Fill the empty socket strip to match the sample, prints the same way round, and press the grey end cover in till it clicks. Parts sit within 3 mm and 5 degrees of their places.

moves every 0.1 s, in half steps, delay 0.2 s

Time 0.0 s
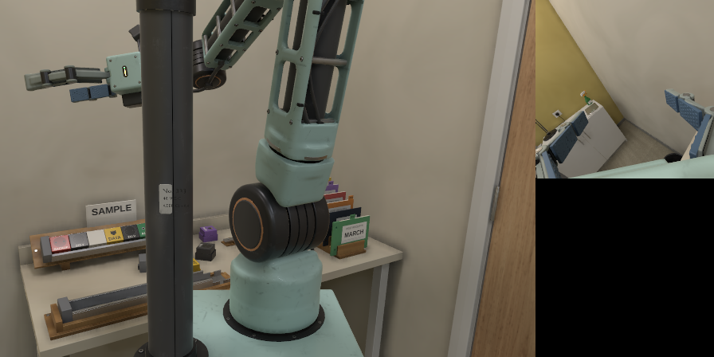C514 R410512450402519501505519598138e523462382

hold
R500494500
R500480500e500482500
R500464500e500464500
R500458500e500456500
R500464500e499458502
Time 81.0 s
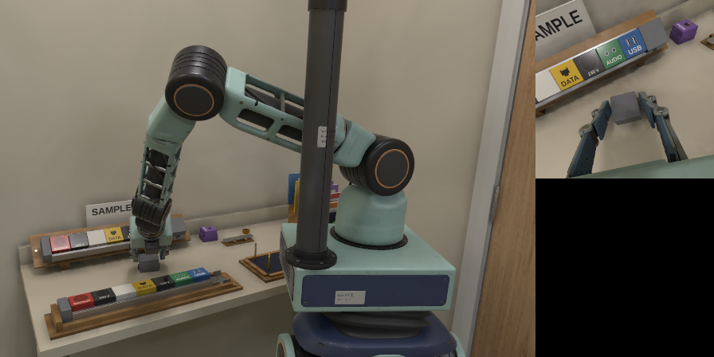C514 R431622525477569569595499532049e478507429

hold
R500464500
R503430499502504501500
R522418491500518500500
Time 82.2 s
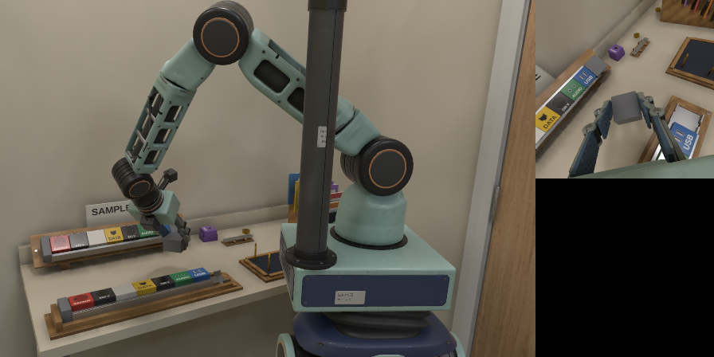C514 R454603515523569568594501467048e487486444

R579500465500566500500e490508522
R571512469499558497500
R559526473501548498500
R536542484501530498500
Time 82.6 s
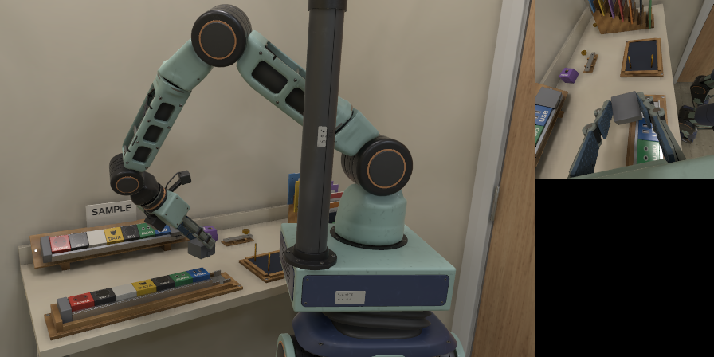C514 R471603507551570550569501428048e485487448

R517550494500516500500
R504534500
hold
R501500498
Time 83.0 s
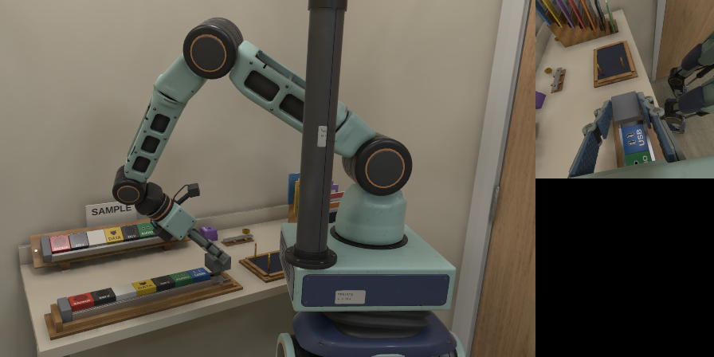C514 R478612504561569539554500416048e481494451

R500500500
hold
R496504499
R495506496
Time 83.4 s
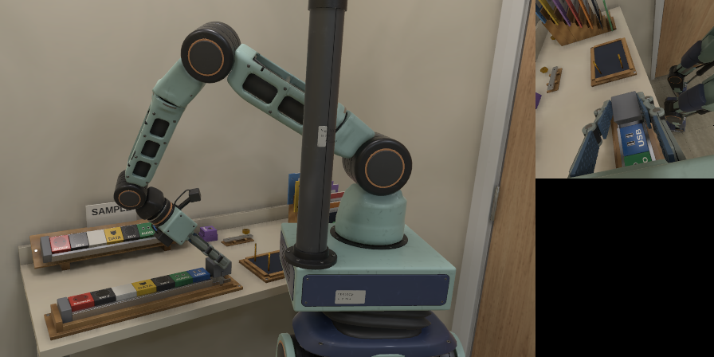C514 R478613504560570539554501416048e481493451

R495508496
R499508497
R500508500
R500508500
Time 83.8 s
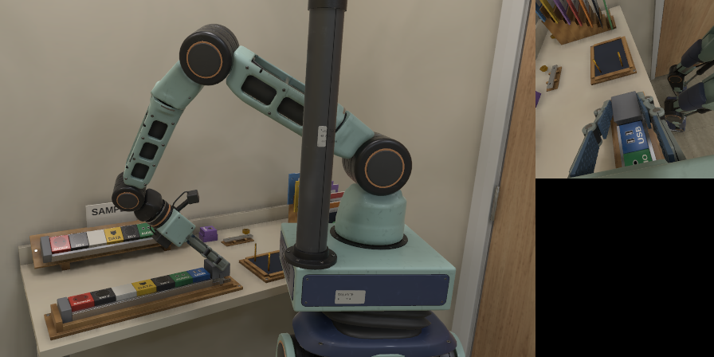C514 R477614504560569539554501416048e480495450

R500510500
R502510501
R500508500
R500506500
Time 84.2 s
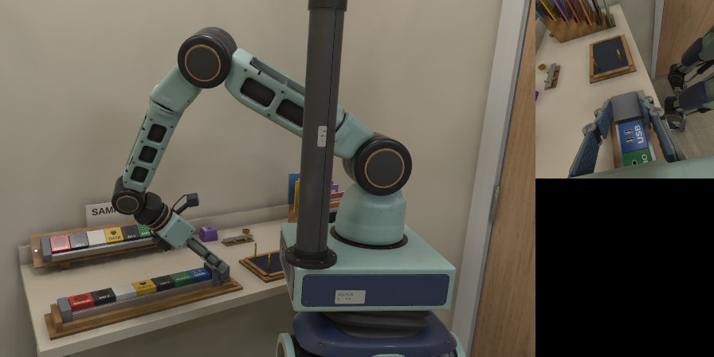C514 R477616504560569539554501416048e479496451

hold
hold
R500500500
hold
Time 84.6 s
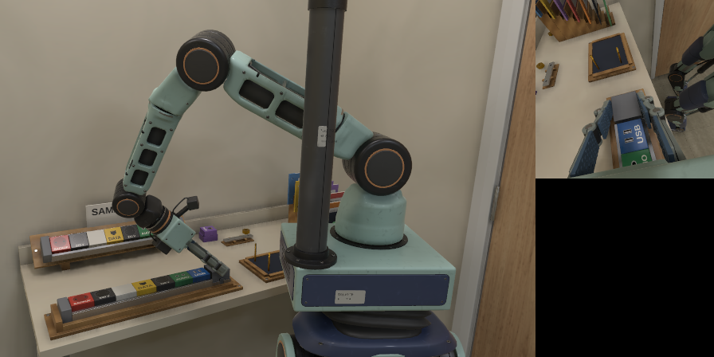C514 R477617504560570539554501416048e479497451

hold
R500504500
R500508500
R500510500
R500508500
R500510500
R500514500
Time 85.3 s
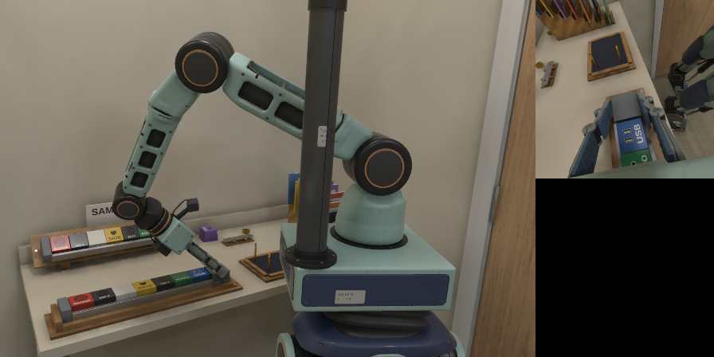C514 R477618504560569539554501416048e478498451

R500518500
R500520500
R500522500
R500524500
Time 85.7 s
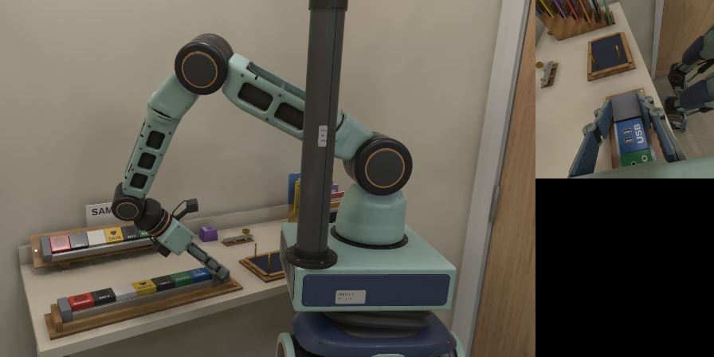C514 R477619504561569539554500416048e478499451

hold
hold
R500518500
R500512500
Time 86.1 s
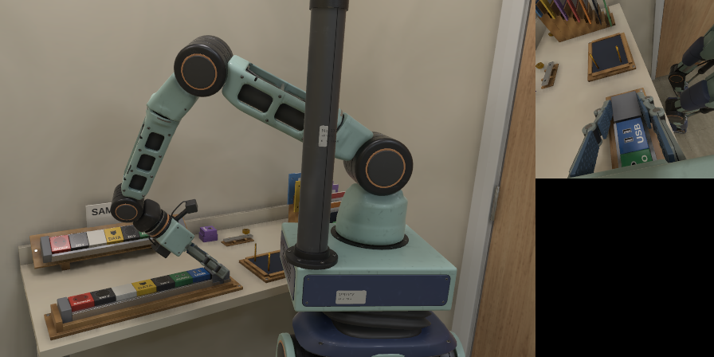C514 R477619504561568540554501416048e477499451

R500508500
R500504500497500503523
hold
R502500501499500504500
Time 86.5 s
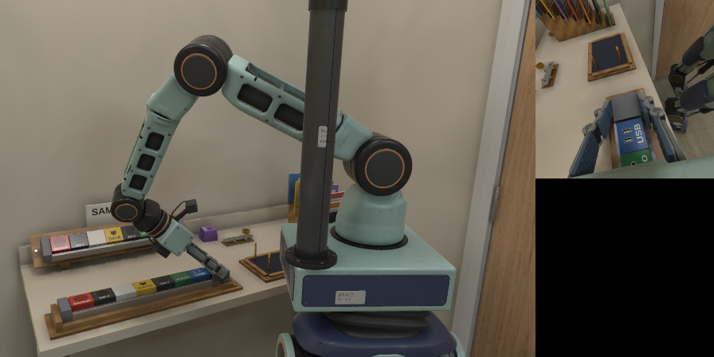C514 R477619504561569539554500416052e478499451

hold
R500494500
R498462499
R500424496500500500519e531448490
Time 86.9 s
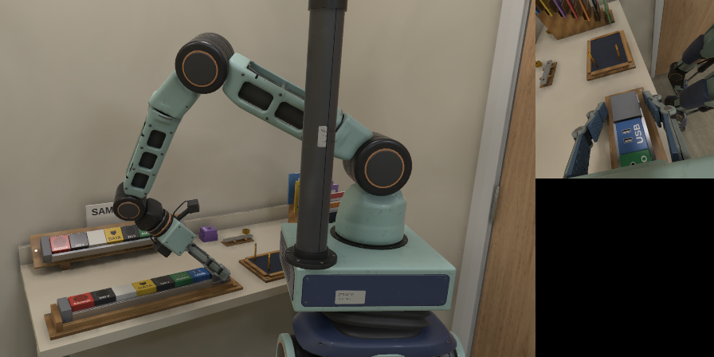C514 R477619504560570539554501416071e478498451

R501398481e547432483
R501392468500500500531e552430481
R502406467501500498500
R500428470
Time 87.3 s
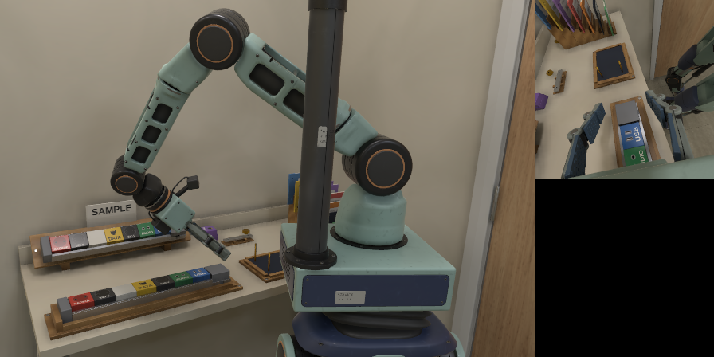C514 R477599500559571539554501416094e488484448

R501462481
hold
hold
hold
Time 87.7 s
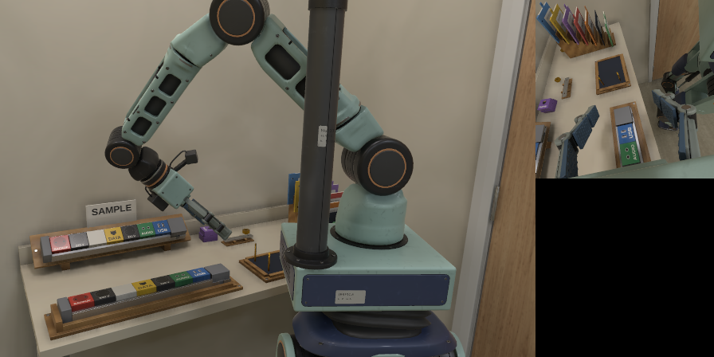C514 R477589496560570539554501416103e493478446

hold
hold
hold
hold
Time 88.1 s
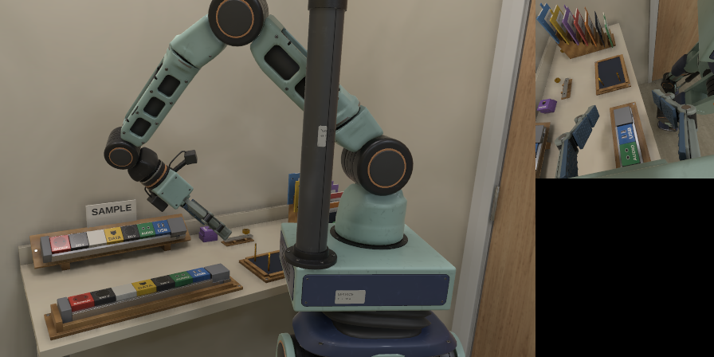C514 R477589496560570539554500416103e493478446

hold
hold
hold
hold
